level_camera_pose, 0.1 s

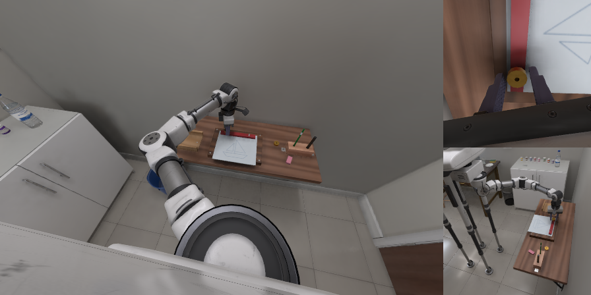R 30 572 562, 0 100 0, 8 0 -100, 37. Base. Camera 632, 0 79 61, 100 0 0
R508643391500600500508500400037 B500500500

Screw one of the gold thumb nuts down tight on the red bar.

R508643391500600500556500417037
